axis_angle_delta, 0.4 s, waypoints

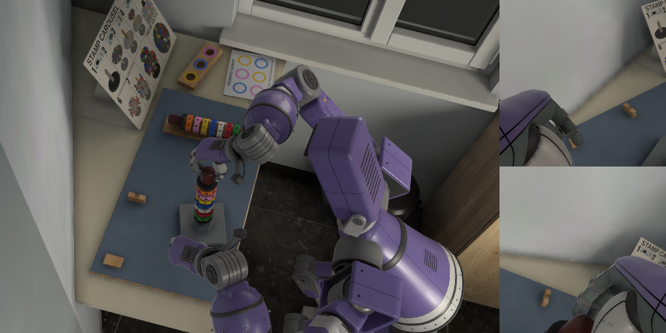R 510 1 305, 0 0 -100, 96 -28 0, 32, tips 14 23 124, 24 69 125, 6 71 125, -10 41 61. L 499 187 247, -5 -34 -94, -99 14 0, 38, tips 15 -11 124, 15 -83 125, 6 -44 74, -10 -40 66. Base. Camera 390 740 1539, 2 -54 -84, -97 -21 12

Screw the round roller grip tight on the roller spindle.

right position: -0.1 -0.1 0.0; rotation: 0.00 0.00 1.00 52.7; gripper: 3.5; thumb: 0.0 -0.2 0.0; index: 0.0 0.3 0.0; middle: 0.0 0.0 0.0; ring: 0.0 0.0 0.4
left position: 0.0 -0.1 0.0; gripper: 3.7; thumb: 0.1 -0.1 0.0; index: 0.0 0.0 0.0; middle: 0.0 0.0 0.0; ring: 0.0 0.0 0.0
base: 0.0 0.0 0.0
